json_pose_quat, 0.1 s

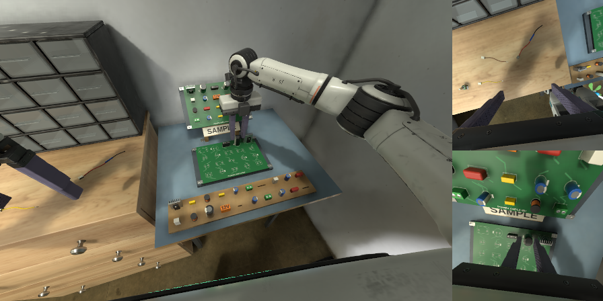R 573 -117 920, 0 0 -100, 13 -99 0, 32. L 330 350 1036, 0 0 -100, 0 -100 0, 128. Base. Head -8 49. Camera 147 -11 1328, 65 -9 -75, -14 -99 0
{"right": {"position": [0.573, -0.117, 0.920], "rotation": [0.001, -0.998, -0.065, 0.000], "gripper": 0.032}, "left": {"position": [0.330, 0.350, 1.036], "rotation": [0.001, -1.000, 0.001, -0.001], "gripper": 0.128}, "base": [0.000, 0.000, 0.000], "head": [-0.140, 0.854]}

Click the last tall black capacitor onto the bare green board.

{"right": {"position": [0.556, -0.108, 0.954], "rotation": [0.000, -0.998, -0.065, 0.000]}}
